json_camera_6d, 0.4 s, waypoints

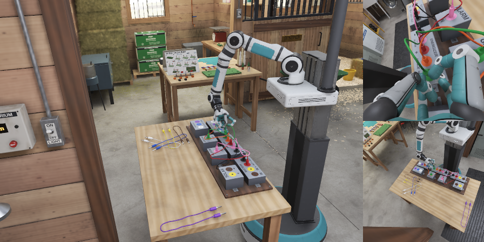R 284 58 1729, 25 86 -45, -36 51 78, 29, tips 0 28 100, 26 -8 108, 15 16 148, -12 12 146, -26 -8 108. Base. Camera 891, -5 -91 -42
{"arm": {"position": [0.284, 0.058, 1.729], "rotation": [-0.898, 0.035, -0.439, -0.362, 0.510, 0.780], "gripper": 0.029, "thumb": [0.000, 0.028, 0.100], "index": [0.026, -0.008, 0.108], "middle": [0.015, 0.016, 0.148], "ring": [-0.012, 0.012, 0.146], "little": [-0.026, -0.008, 0.108]}, "base": [0.000, 0.000, 0.000]}

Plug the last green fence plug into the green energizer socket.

{"arm": {"position": [0.284, 0.058, 1.729], "rotation": [-0.898, 0.035, -0.439, -0.362, 0.510, 0.780], "gripper": 0.040, "thumb": [0.000, 0.028, 0.100], "index": [0.026, -0.008, 0.108], "middle": [0.020, 0.025, 0.149], "ring": [-0.017, 0.020, 0.146], "little": [-0.026, -0.008, 0.108]}, "base": [0.000, 0.000, 0.000]}
